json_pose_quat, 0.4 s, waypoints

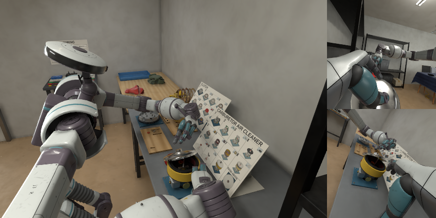R 448 -492 181, 11 23 -97, 45 86 25, 119, tips 21 -39 134, 30 155 135, 6 155 137. L 510 -188 218, -73 -42 -54, -9 84 -53, 25, tips 21 -27 153, 22 -89 154, 8 -55 93. Base. Camera 166 -925 774, 31 85 -43, 94 -35 -1
{"right": {"position": [0.448, -0.492, 0.181], "rotation": [0.027, 0.238, 0.963, 0.124], "gripper": 0.119, "thumb": [0.021, -0.039, 0.134], "index": [0.030, 0.155, 0.135], "middle": [0.006, 0.155, 0.137]}, "left": {"position": [0.510, -0.188, 0.218], "rotation": [0.396, -0.074, -0.874, 0.272], "gripper": 0.025, "thumb": [0.021, -0.027, 0.153], "index": [0.022, -0.089, 0.154], "middle": [0.008, -0.055, 0.093]}, "base": [0.000, 0.000, 0.000]}

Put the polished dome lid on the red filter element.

{"right": {"position": [0.447, -0.492, 0.181], "rotation": [0.028, 0.233, 0.964, 0.124], "thumb": [0.022, -0.040, 0.133], "index": [0.030, 0.155, 0.136], "middle": [0.006, 0.155, 0.136]}, "left": {"position": [0.510, -0.194, 0.202], "rotation": [0.398, -0.075, -0.873, 0.270], "gripper": 0.027, "thumb": [0.021, -0.025, 0.153], "index": [0.022, -0.091, 0.154], "middle": [0.008, -0.054, 0.093]}, "base": [-0.001, 0.000, 0.000]}
